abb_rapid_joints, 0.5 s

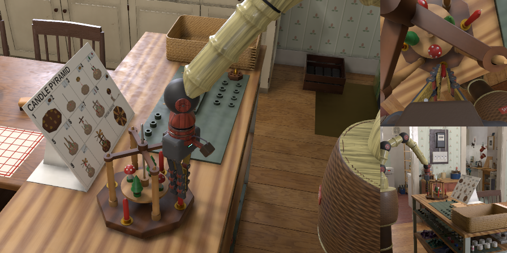R joints -18 18 37 86 0 38 42, 574 178 96, 0 0 -100, -41 -91 0, 11. Torso joints 310. Base. Camera 365 1044 907, 18 -80 -57, -97 -23 2
MoveAbsJ [-18.1,18.4,37.1,86.3,0.1,38.0,42.4], vmax, fine, tool0;
g_MoveTo 11.2;
Set_torso [309.9];
Set_base [0.0,0.0,0.0];

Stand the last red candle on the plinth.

MoveAbsJ [-18.0,18.7,37.3,86.2,0.0,37.6,42.4], vmax, fine, tool0;
g_MoveTo 30.4;
Set_base [-0.1,0.0,0.0];
